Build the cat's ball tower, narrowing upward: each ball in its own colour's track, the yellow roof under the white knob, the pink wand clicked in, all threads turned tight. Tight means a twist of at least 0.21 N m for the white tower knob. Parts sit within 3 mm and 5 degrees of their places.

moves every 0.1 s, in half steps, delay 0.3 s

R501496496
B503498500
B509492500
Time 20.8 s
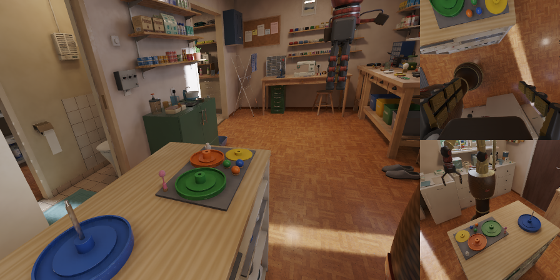C521 R594528411500600500554500584132e598394328

B518485500
B526478500
B532473500
B536470500
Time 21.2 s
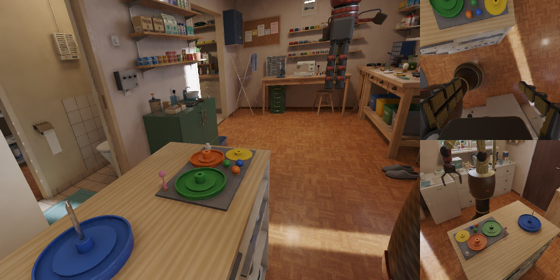C521 R594527413500600500554500584132e597394330

B537469500
B535471500
B531474500
B525479500
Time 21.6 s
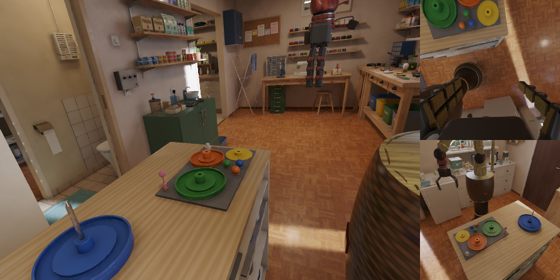C521 R588528432500600500554500584132e592394347

B517486500
B508494500
hold
hold
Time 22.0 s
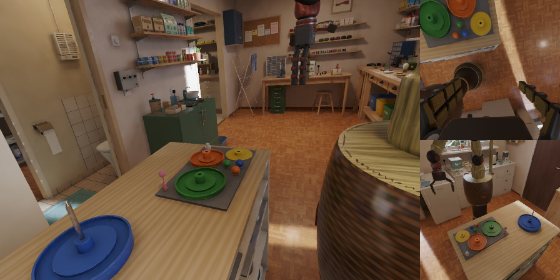C521 R583528448500600500554500584132e587394362

hold
hold
hold
hold
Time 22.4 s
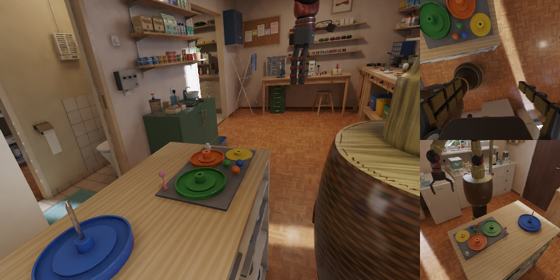C521 R583527447500600500554500584132e586394364

hold
hold
hold
R485496495500492500500
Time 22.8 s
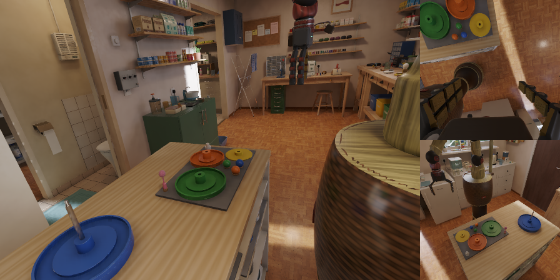C521 R583528449500600500554500584132e586394366

R466498495500484500500
R450516494500474500500
R442536493500468500494
R440548492500464500500
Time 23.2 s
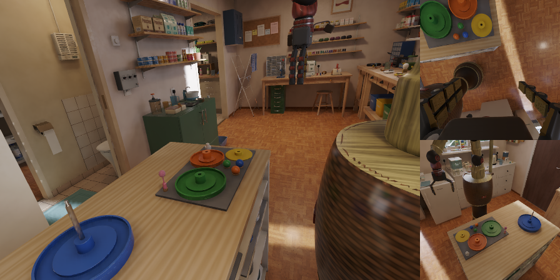C521 R581527448500600500551500586132e586394365

R441550490502462502476
R443552491502462502500
R443552491502464502460
R441554490500464502460
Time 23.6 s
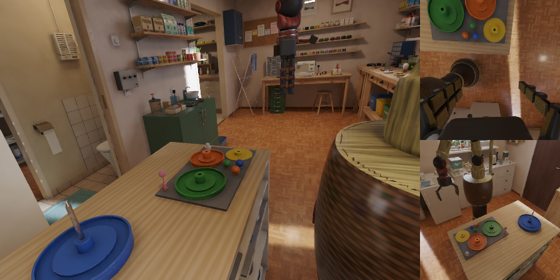C521 R568536447501600499528500596132e581397369

R441554490500464502460
R441558490502464502460
R441558490502464502460
R443558491502464502460
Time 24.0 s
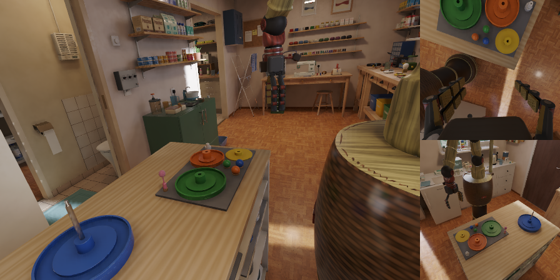C521 R555548446500600499500501600114e574402376

R442560493502464502460
R440562492500464500466
R441564490500462500500
R440566492502464502500
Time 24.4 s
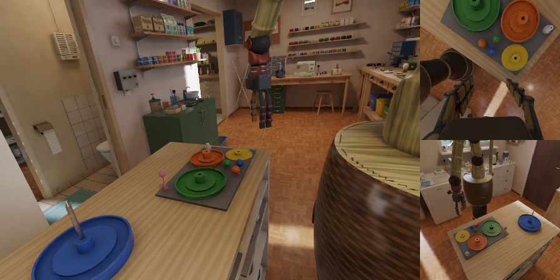C521 R542562445500600500473500596077e566410383

R445568491502466502500
R454564493502472502500
R465558493502480502500
R478542496502490502500
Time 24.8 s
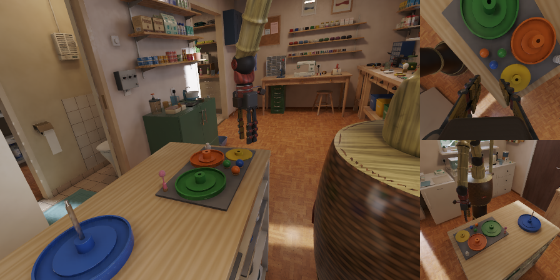C521 R528577444501600499448501585048e556420390

R493526495
R498508498
hold
hold
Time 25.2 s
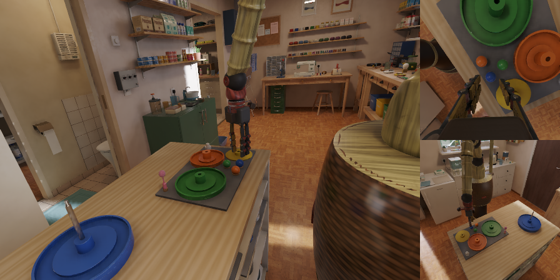C521 R521589443500600500437501578048e548430395

R501498496
hold
hold
hold
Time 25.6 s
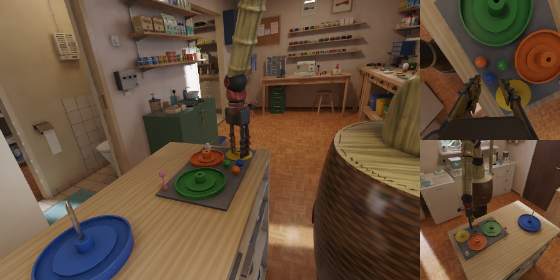C521 R521590443500600500437500578048e548431395

hold
R503494496
R503492496
hold
R501496496
hold
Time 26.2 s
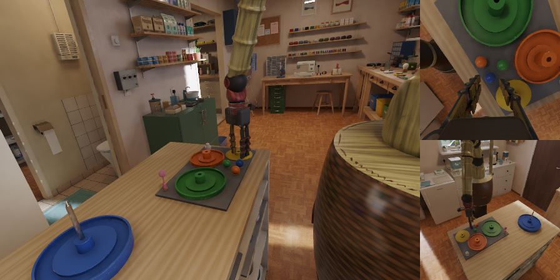C521 R521590443500600500437500578048e548431395

hold
R498520498
R498542500
R500548498
R500536500502500500476
R500524498
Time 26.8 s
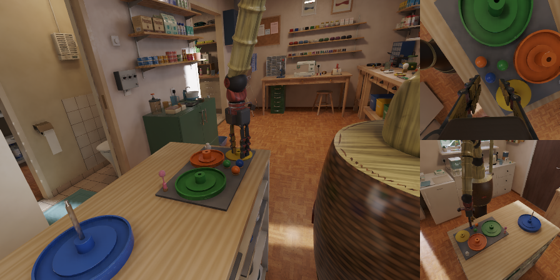C521 R521591443500600500437500578048e548432396

R501514496
R500504498
hold
hold
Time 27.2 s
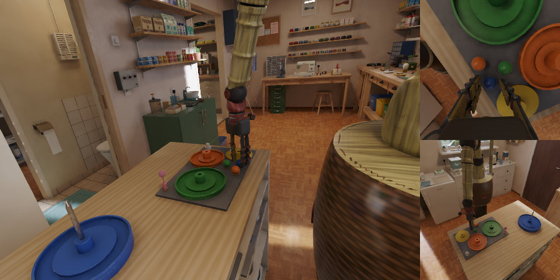C521 R521601443500600500437500578048e546439399

hold
hold
hold
R501464496
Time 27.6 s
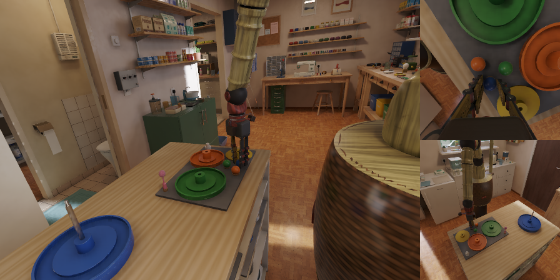C521 R521602443500600500437500578033e545440400

R497430493
R476414479
R455422459
R434442442
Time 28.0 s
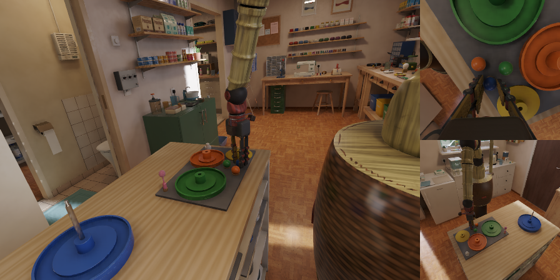C521 R521600443500600500437500578032e546438399

R421462434
R416476429
R414482428
R416486427
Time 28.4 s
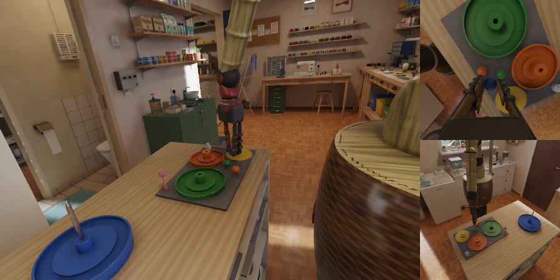C521 R512584436500600501437499578032e544426388

R416488427
R416492427
R415494426
R415498426
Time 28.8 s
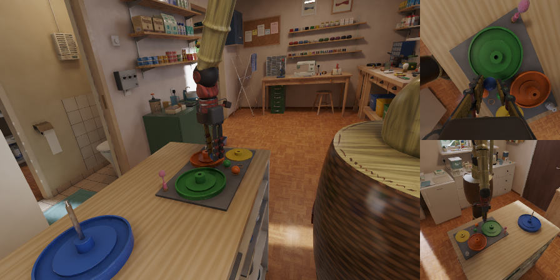C521 R494580421501600501437500578032e534423378

R414498428
R416500429
R416502429
R416504429
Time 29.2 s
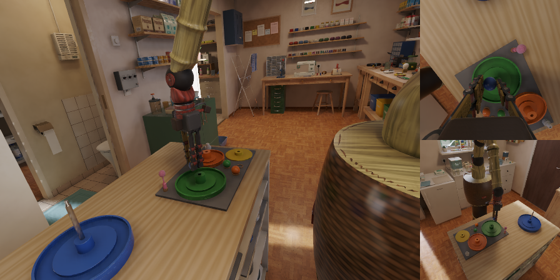C521 R475579405501600501437500578032e524424368

R416506429
R416508431
R418510431
R420512431
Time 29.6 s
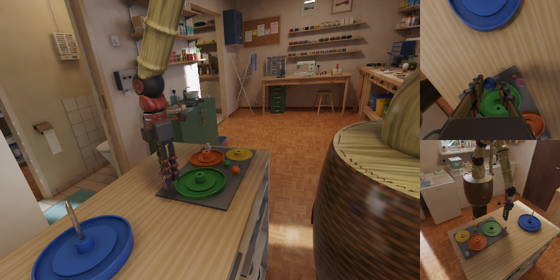C521 R456580389501600501437500578032e514428359

R421516434
R434520442
R448522455
R471522472
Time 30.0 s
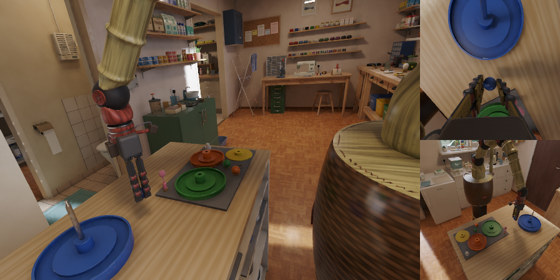C521 R437582374501600501437500578032e504435350

R488518488
R498508498
hold
R504498501
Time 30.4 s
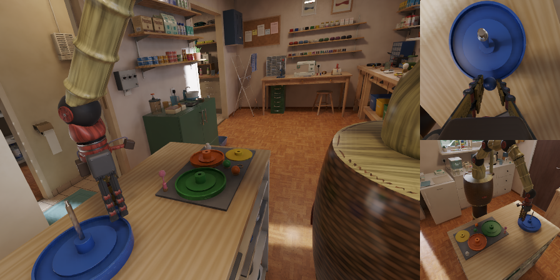C521 R425588364501600501437500578032e496443345

hold
hold
hold
hold
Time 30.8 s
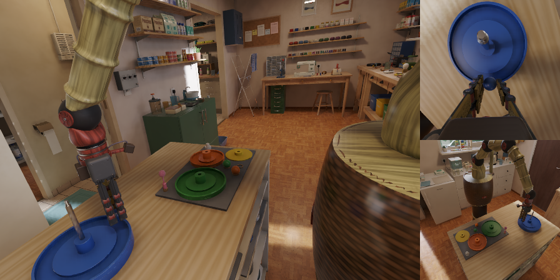C521 R425589363500600500437500578032e496444345

hold
R506496503
R505496505
hold
hold
